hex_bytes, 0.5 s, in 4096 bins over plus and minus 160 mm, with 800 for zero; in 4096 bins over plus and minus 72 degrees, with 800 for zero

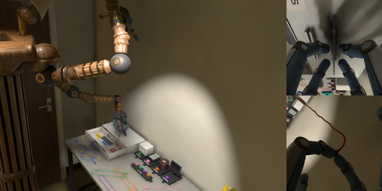R -99 237 1621, 31 78 55, 69 -58 43, 4, tips 0 -11 163, 116 0 177, 0 12 163, -116 0 177. L -123 1173 1982, 20 94 -27, 16 24 96, 34, tips 0 27 179, 26 0 179, 0 -27 179, -27 0 179. Base. Camera 1277, 2 38 92, 100 -6 0

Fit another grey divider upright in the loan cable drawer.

8027FD7FC800800800FFF8008008008008008008008008008008008008008077FA800800800E6680079980078D7FC80680185C802873801803800800800
